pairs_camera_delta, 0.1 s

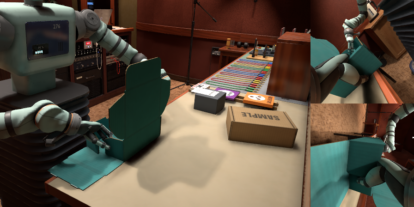R -145 132 804, 69 73 0, 41 -39 82, 0, tips 10 34 104, 20 44 105, 3 44 106. L -68 80 1000, -16 97 18, 47 -9 88, 6, tips 12 -31 103, 18 -49 105, 3 -50 104. Base. Camera 1278, 4 -93 -36

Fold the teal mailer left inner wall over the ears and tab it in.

R: position x=+0 y=+6 z=+2 rotation rx=-0.5 ry=+0.0 rz=-0.5 thumb thumb_x=+4 thumb_y=+19 thumb_z=-8 index index_x=-3 index_y=-11 index_z=-5 middle middle_x=+1 middle_y=-8 middle_z=-5 | L: position x=-1 y=+3 z=+0 rotation rx=-0.3 ry=+0.1 rz=+0.1 grip=+2 thumb thumb_x=+0 thumb_y=+0 thumb_z=+0 index index_x=+0 index_y=-2 index_z=+0 middle middle_x=+0 middle_y=-2 middle_z=+0 | base forward=+0 left=+0 turn_left=+0.0
